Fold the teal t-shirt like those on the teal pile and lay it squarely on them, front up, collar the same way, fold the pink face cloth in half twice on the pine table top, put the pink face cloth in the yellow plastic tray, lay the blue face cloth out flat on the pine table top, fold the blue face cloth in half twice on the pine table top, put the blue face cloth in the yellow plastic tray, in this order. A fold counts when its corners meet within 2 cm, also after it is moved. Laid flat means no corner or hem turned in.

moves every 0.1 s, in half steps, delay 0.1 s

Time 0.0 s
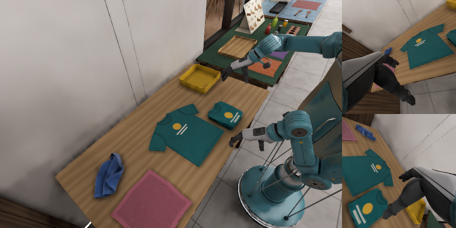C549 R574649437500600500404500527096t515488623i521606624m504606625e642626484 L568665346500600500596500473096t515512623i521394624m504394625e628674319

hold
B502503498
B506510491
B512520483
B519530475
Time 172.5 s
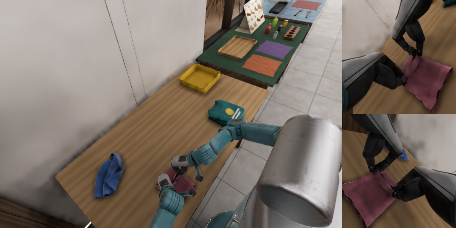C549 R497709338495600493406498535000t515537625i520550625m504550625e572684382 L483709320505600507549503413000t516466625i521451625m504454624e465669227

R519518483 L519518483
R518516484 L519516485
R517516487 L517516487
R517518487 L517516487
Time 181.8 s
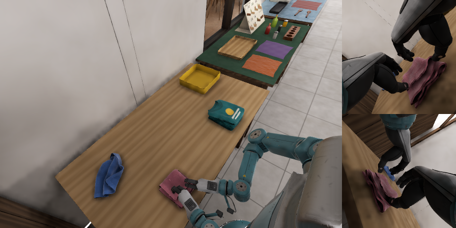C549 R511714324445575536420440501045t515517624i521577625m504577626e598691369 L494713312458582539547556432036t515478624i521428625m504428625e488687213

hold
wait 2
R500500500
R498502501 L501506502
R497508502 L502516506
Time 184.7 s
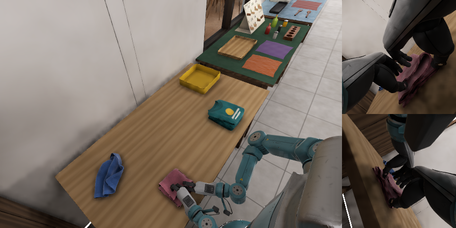C549 R509722324445575537420440500045t515517624i521577625m504577625e598693367 L492721317458582539548557433029t515475624i521431625m504432625e490690217

L503502498t500496500i500504500m500505500
L503504498i500504500m500505500
L502504496t500496500i500504500m500505500
L502504496t500496500i500504500m500505500
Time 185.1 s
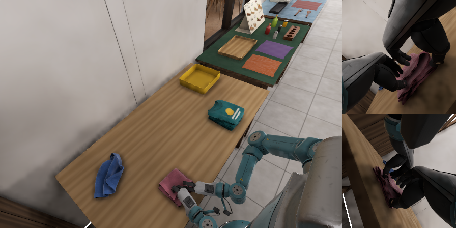C549 R509722324444575537420440500046t515517624i521577625m504577626e598693367 L493722317457582539548557433020t515471624i521436625m504437625e491690216

L502504496t500496500i500504500m500505500
Rt501497500 L503504498t500496500i500504500m500505500
L503504498t500496500i500504500m500505500
L502504496t500496500i500505500m500505500
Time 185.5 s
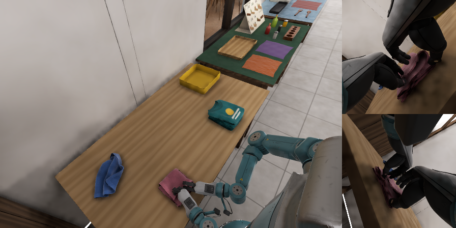C549 R509722324444575537420440500046t515517624i521577625m504577626e598693367 L493722316458582539548557433010t515466624i521440625m504443625e491690216

L502502496t500496500i500505500m500505500
Lt500496500i500505500m500505500
Lt500496500i500505500m500506500
Lt500495500i500506500
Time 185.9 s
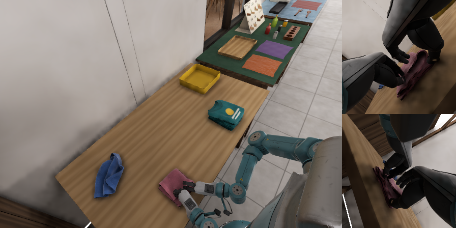C549 R509722324444575537420440500046t515516624i521577625m504577626e598693367 L494723315457582539548557433000t515462624i521445626m504449626e491690215

Rt501497501 Lt500494500i500507499
Lt500493499
Lt500493499
Lt501493497i500505498m500503498
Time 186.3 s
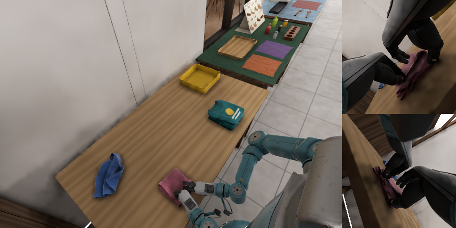C549 R509722324444575537420440500046t515516625i521577625m504577625e598693367 L494723315457582539548557433000t515459625i521449626m504453626e491690215

Lt502483493i499512495m501506496
Lt503473487i498519491m501509494
L500498500499502498500t504471485i497520490m501510494
Rt501498500 L502494499496502498500t504473486m501509495
L502488496496504498500
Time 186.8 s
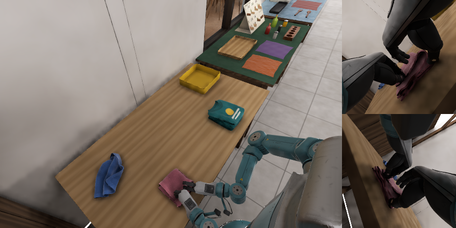C549 R509722324444575537420440500046t515516625i521577625m504577625e598693367 L494722315458582539547556432000t514455623i521450625m504455624e491690215

L502488496496504498500t504475487
L502490496
Rt500497499 L502494499497502500500
hold
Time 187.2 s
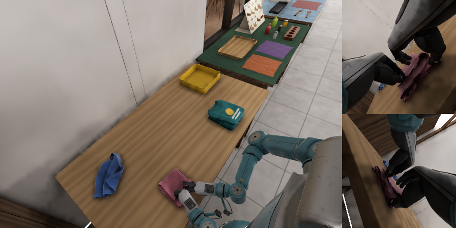C549 R509722324445575537420440500046t515516625i521577625m504577626e598693367 L495720314460584537546554430000t514454623i521450625m503455624e490689214

R498502501 L498500501500500500500
Lt502496499i499504498m501497500
hold
Rt500498501
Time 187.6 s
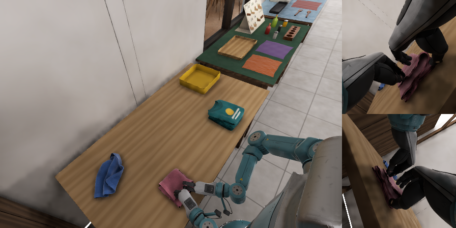C549 R509722324445575537420440500046t515516624i521577625m504577626e598693367 L495720314460584537546554429000t514455624i521448626m504453625e490688214

Lt502486494i499512495m501502498
Rt500499501 Lt502489496i500510497m500501499
Lt501496498i500506498m499500500
Lt500501500i500503499m499498501
Lt500503500i499501499m499498501
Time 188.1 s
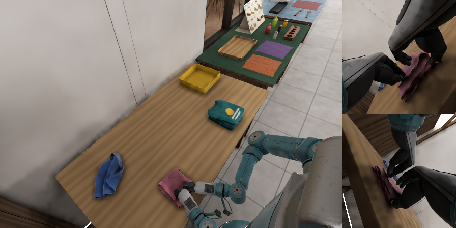C549 R509722324445575537420440501046t515516624i521577625m504577625e598693367 L495720314460584537546554429000t515455623i522448626m504452624e490688214

Li500499500m500497501
Rt501498500 Lt500499499m500499500
Lt501497499i500499500
Lt501496499m500501500
hold
Rt501499500 L498498501498500497500t501497499i501498501
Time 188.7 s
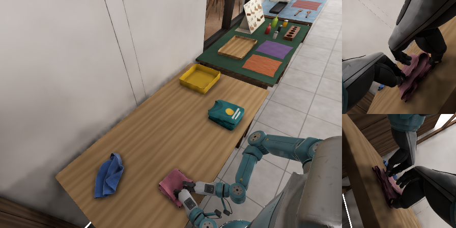C549 R509722324445575537420440500046t515516624i521577625m504577625e598693367 L495720314460584537546554429000t513459624i521451625m503450625e490688215

L495492504494500492500t501504500i501490502m500494500
L491486505490500487500t501514500i501483502m500490500
L489486506488500484500t501518500i501484500m501481501
L489488506487502483500i500485500m501488500
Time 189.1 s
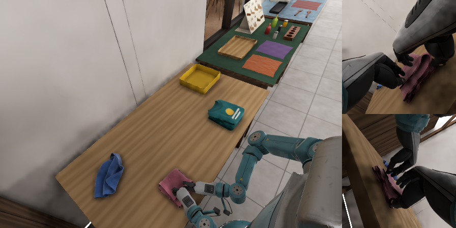C549 R509722324445575537420440500046t515517624i521577625m504577626e598693367 L493718315466588533550547427010t514467624i522441627m503443625e488687216

L490490507487502483500t500507500i499491499m501492500
L489494506488500484500i499496499e482474516
L488498507487498483500
L488500507485498481500t501499500
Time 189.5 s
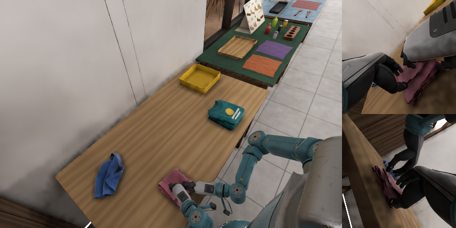C549 R509722324445575537420440500046t515516624i521577625m504577626e598692367 L492717316477594524554533423031t514477624i522430626m504432626e484682218

L486500508484498479500
L486502508484498479500i499501500
L488502507485498481500
L488502507488498484500
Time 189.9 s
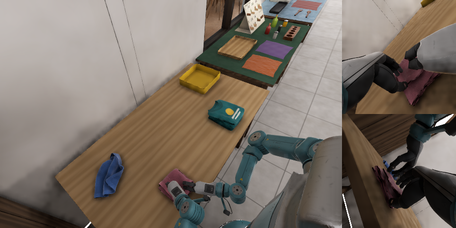C549 R509722324445575537420440500046t515517624i521577625m504577626e598692367 L490717317492599513559515421030t515476624i521431626m504432626e482678222

L492504506490498487500
L494506505493498490500
L497508502495500494500
Rt501498501 L498510501496500495500
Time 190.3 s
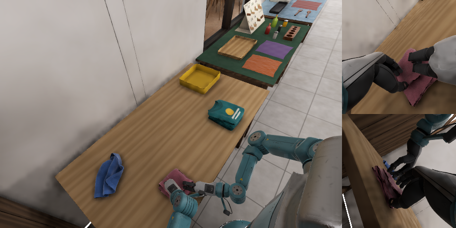C549 R509722324445575537420440500046t515517624i521577625m504577626e598692367 L488718318501600506561504421030t515476624i521431626m504432626e481676225

L498512501498500497500
L498516501
L500518500499500498500
L500514500
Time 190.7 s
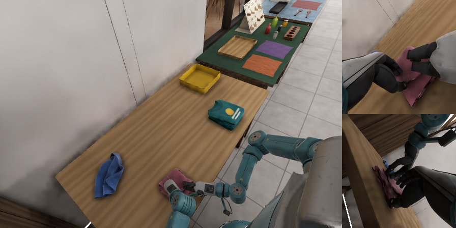C549 R509722324445575537420440500046t515516625i521577625m504577626e598692367 L488721318503600504561502421030t515476624i521431626m504432626e481676226

Rt501498500 L500508500
hold
Rt501498499 Lm500499500
Lt500500501
hold
L500502500
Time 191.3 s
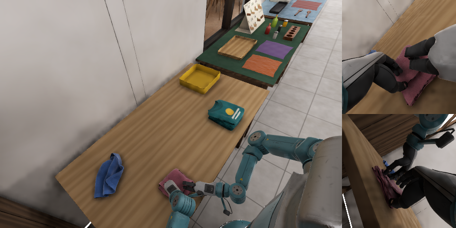C549 R509722324445575537420440500046t515516624i521577625m504577626e598692367 L488723318503600504561501421030t515476624i521431626m504431625e481677226

Lm499500500
hold
L500502500
hold
Rt500499501 Li501500500
hold
Lt500497500i500502500m500502500
Lt500494500i500506500m501505500
Rt501498500 Lt500494500
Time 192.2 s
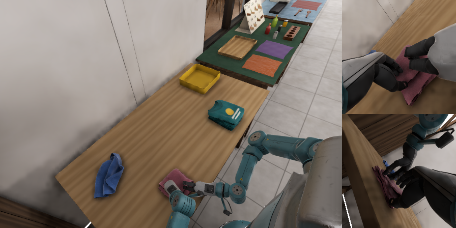C549 R509722324445575537420440500045t515517625i521577625m504577626e598692367 L488723318503600504561501421028t515474625i521432626m504432625e482677226

Lt500494500i500506500m500505500
Lt500494500i500506500m500506500
Lt500494500i500506500
Lt500494499i500507499m500506499
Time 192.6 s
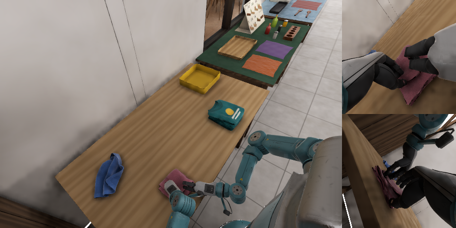C549 R509722324445575537420440500046t515516624i521577625m504577625e598692367 L488723318503600504561501421014t515468625i521439626m504438626e482677226

Lt500493499i500507499m500506499
Li500506500m500506500
Lt500495500i500505500m500505500
Lt500495500i500506500m500505500
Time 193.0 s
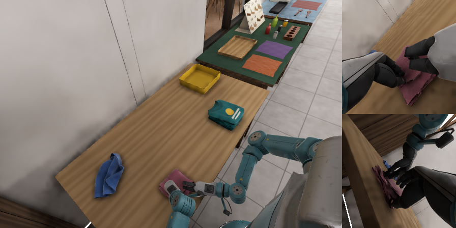C549 R509722324445575537420440500046t515516624i521577625m504577626e598692367 L488723318503600504561501421004t515463625i522445626m504444626e482677226

Lt500493499i500508498m500506499
Lt500497499m500507499
Li499503499m500507499
Lt500491497i498505498m500503498
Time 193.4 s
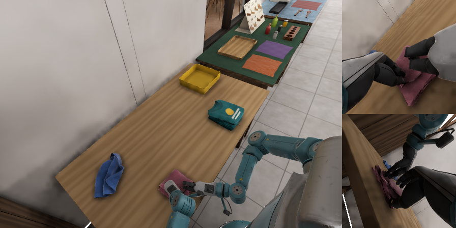C549 R509722324445575537420440500046t515516624i521577625m504577626e598692367 L488723318503600504561501421002t515464626i522448626m504448627e482677226

Lt502479493i498511495m501505496
Lt503469488i498518492m501508495
Lt504465485i498522490m501511494
hold
hold
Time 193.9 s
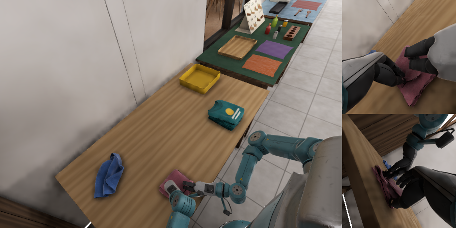C549 R509722324445575537420440500046t515516624i521577625m504577625e598692367 L488723318503600504561501421000t514462625i520448626m504448626e482677226

hold
L499496498
L499492496
L501492494
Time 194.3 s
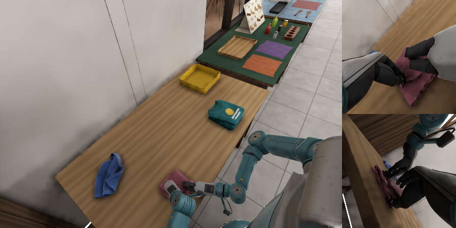C549 R509722324445575537420440500046t515516624i521577625m504577626e598692367 L488722318503600504561501421000t514462626i520448626m504449626e481677226

L504492495
L505494494
L505498494
L507500492501500502500
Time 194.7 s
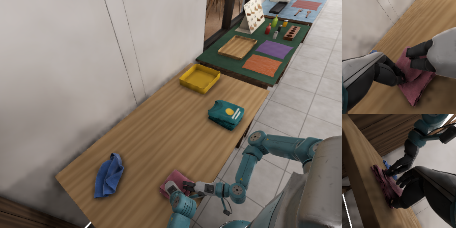C549 R509722324445575537420440500046t515516624i521577625m504577626e598692367 L489721316503600504561501421000t514462626i520448626m504449625e481677225

L508500491503500500500
L510500490504500502500
L510500490504500502500
L511500489504500502500e499498488
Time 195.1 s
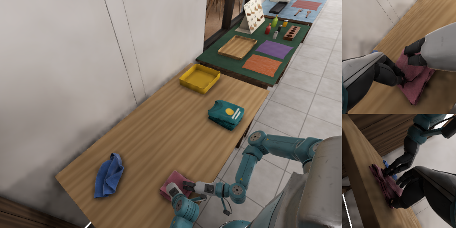C549 R509722324445575537420440500046t515516624i521577625m504577625e598692367 L491721315502600506561504421000t514462626i520448626m504449625e481677223

L510500490504500502500
L505500494
L503500498501500502500
hold
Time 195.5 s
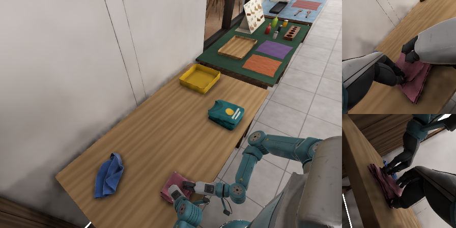C549 R509722324445575537420440500046t515516624i521577625m504577625e598693367 L492721313501600509561507421000t514462626i520448626m504449625e481677220

hold
hold
L498504501495498496500
L497508502491496492500
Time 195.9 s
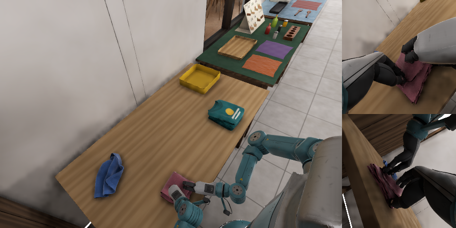C549 R509722324445575537420440500046t515516624i521577625m504577625e598692367 L493721313500600509561507421000t514462626i520448626m504449625e481677220

L497510502489494489500
L498510501490494490500
L500506500494496495500
hold
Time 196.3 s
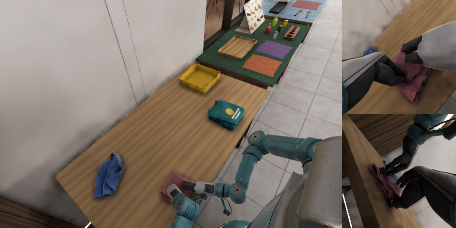C549 R509722324445575537420440500046t515516624i521577625m504577626e598692367 L492722313507600501564497423000t514462626i520448626m504449625e481677223

hold
L502500499499498498500
L504500495t503479491i500511495m500501497
L505500494498498497500t501504498i501489500m500485500
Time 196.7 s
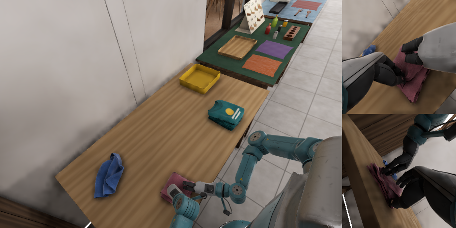C549 R509722324445575537420440500046t515516624i521577625m504577625e598693367 L493722313508600501565495424000t514462626i520448626m504449625e481677224

L505500494t501519499i500476500m500473501
L506500495498498497500t500525499i499475499m500477500
L505500496t500520500i499480498m500483499
L504500495499498498500t500509500m500490499
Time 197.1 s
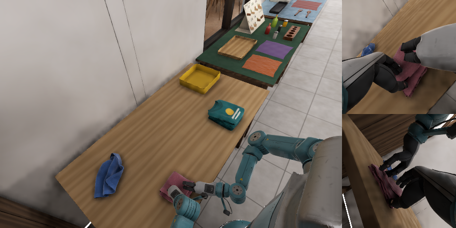C549 R509722324445575537420440500046t515516624i521577625m504577626e598693367 L494722311510600499566493425040t515480624i521425626m504424625e481677224

L504500495498496497500i500495499
L504500495i501500500
L505498496499498498500i501502501
L506500495496498498500i500503501m500500501
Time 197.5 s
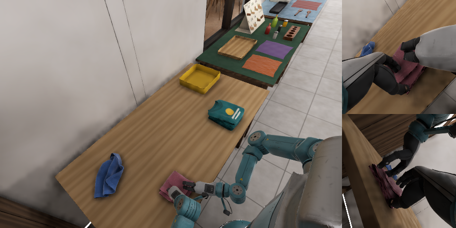C549 R509722324445575537420440500046t515516624i521577625m504577626e598692367 L495722310511599498567491427052t515485624i521419624m504417625e481677224

L506500495m500502501
L505500494498498497500m500503500
L505500494m500504500
Rt501498500 L505500494498498497500
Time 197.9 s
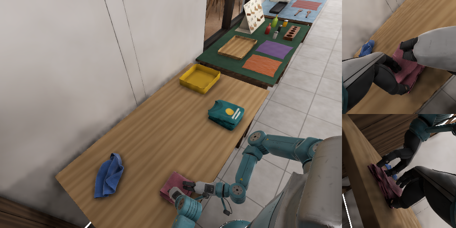C549 R509722324445575537420440500046t515516624i521577625m504577625e598693367 L496722309513599497568489428050t515485624i521422625m504419625e481677224

L504500495m500503500
L503500498499498498500
L502500499m500502500
hold
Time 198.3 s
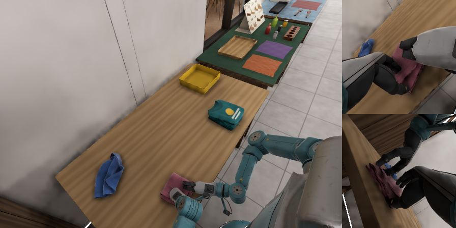C549 R509722324445575537420440500046t515516624i521577625m504577626e598692367 L497722308514599496569487429049t515485624i521422625m504421625e482678224

hold
L502504499503494508500m500501500
L506506498509490515500
L509508495513488517500
L508508497513488517500
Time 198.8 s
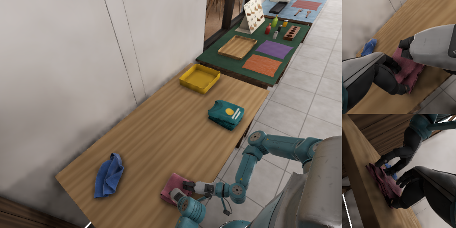C549 R509722324445575537420440500046t515516624i521577625m504577625e598692367 L497722308509600499572493431048t515485624i521422625m504422625e482679224

L508508497513486517500
L508506497512488516500
L505504496507492510500e506506501
hold
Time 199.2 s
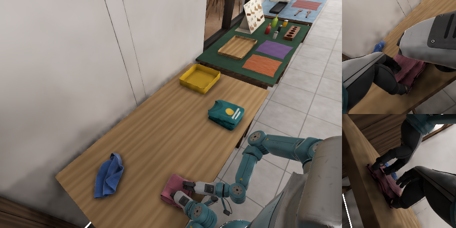C549 R509722324445575537420440500046t515516624i521577625m504577626e598692367 L499724308496599509578509438048t515485624i521422625m504422625e486684223

R500502500
hold
Lt500497500i500503500m500503500
L502502499501502502500t500492500i500508500m500508500
L504502499t500488500i500512500m500512500
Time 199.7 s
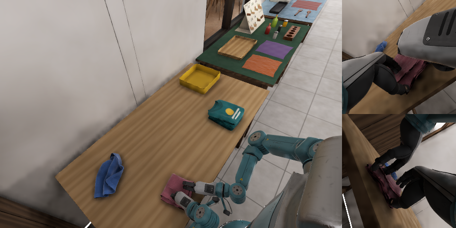C549 R509722324445575537420440500046t515516624i521577625m504577626e598692367 L499724308494599511579511439048t515485624i521422625m504423625e486683223

L506502495502504503500t500495500i500503500m500501500
L506500495502504503500t501484497i500510498m500505499
L506500495502502503500t502475492i500516495m500509497
L505502496502502503500t502473491i499518495m500511497
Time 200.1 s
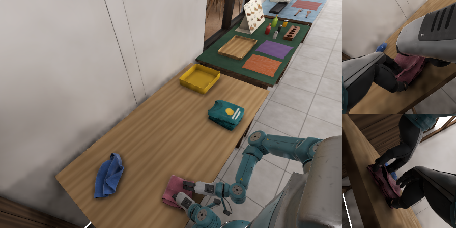C549 R509722324445575537420440500046t515516624i521577625m504577625e598692367 L500724307493599512577514438030t515474624i521431625m504429625e486684222

L505502496502504503500t502482493i499513496m500509497
L505500496502504503500t501489497i500510498m500506499
L505500496t501492498i500507498m500505499
L506502498501502502500t500495499i500506499m500504500
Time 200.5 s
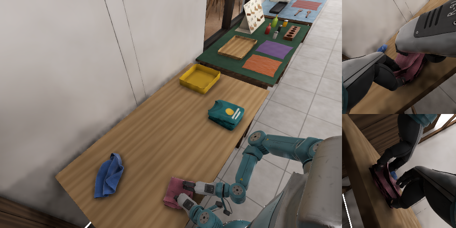C549 R509722324445575537420440500046t515516624i521577625m504577625e598692367 L501724306490598515575517436011t516463622i521438624m504436624e486684220

L506502498t500497500i500504500
Lt500499500i500503500m500502500
Lt499500500i500502500
Lt499500500
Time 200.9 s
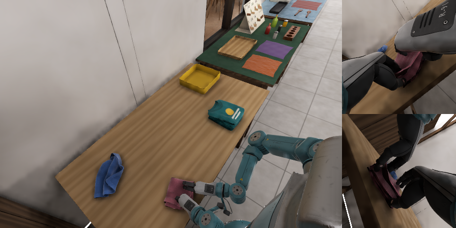C549 R509722324445575537420440500046t515516624i521577625m504577626e598692367 L502724306490598515575518436014t516466623i521438625m504437625e486685220

Lt499501501i500501500
hold
Lt499501500
Rt500498501 L498502501m500501500
L497502502t499504500i500496500m500497500
L494502502499498498500t499511501i500489501m500490501
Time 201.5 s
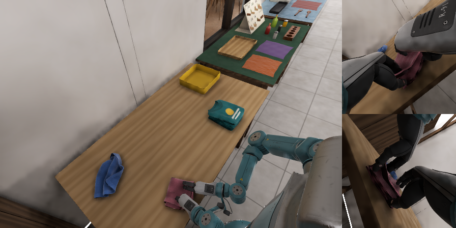C549 R509722324445575537420440500046t515517624i521577625m504577626e598692367 L502724306490598515575518436016t516468624i521438625m504437625e486685220

L492502503498496497500t499515500i500485500m500486500
Rt501498500 L494500505498496497500t500514500i500486500m500487500
L494500505498498497500t500511499i500490499m501490499
L494500505498498497500t500508500i500493500
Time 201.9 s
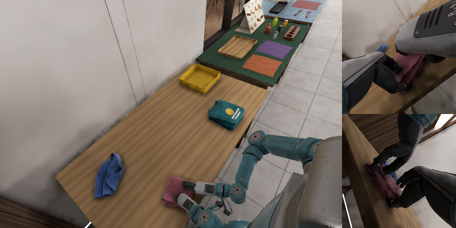C549 R509722324445575537420440500045t515517625i521577625m504577626e598692367 L501724306491599514576515437042t515481624i521425626m504424625e486684221

L494500505498498497500t500505500i500499500m501496500
L494500505498496497500t500499500i500502500
L492500503498496497500t500494500i500502500m500499501
L492500503498498497500t501489499i500504499m499502500
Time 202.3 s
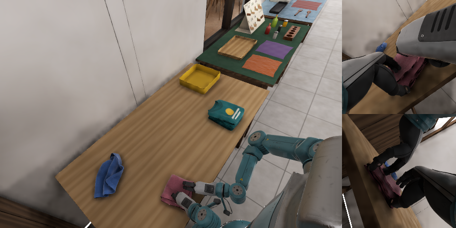C549 R509722324445575537420440500045t515517625i521577625m504577626e598692367 L500724307493599512578513438054t515488624i521420625m505419625e486684222

Rt501497500 Lt501485499i500507500m499504500
Li500507499m500504499
L498502504500504500500t500494500i500504500m500504500
L493502508500510500500i500502500m500504500
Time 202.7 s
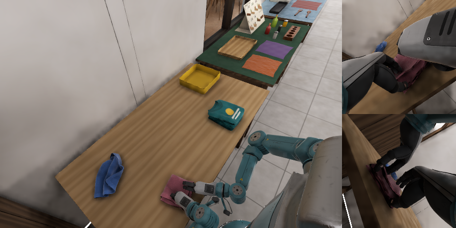C549 R509722324445575537420440500046t515517625i521577625m504577625e598692367 L499724308495599511579511439035t516474623i521426625m504422625e486684223

Rt501497500 L492500509498514501500t499501500
L490500510500514503500
L490502510498514501500m500501500
L492500509500514500500t500501500
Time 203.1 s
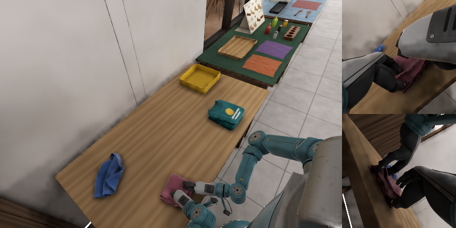C549 R509722324444575537420440500046t515516624i521577625m504577626e598692367 L497724309494599511573511432032t515474624i521429625m504426625e485682222

Rt501498500 L492500509501514502500t500502501m500500501
L492500509498514501500i500499501
hold
L497500502500502500500m500501500
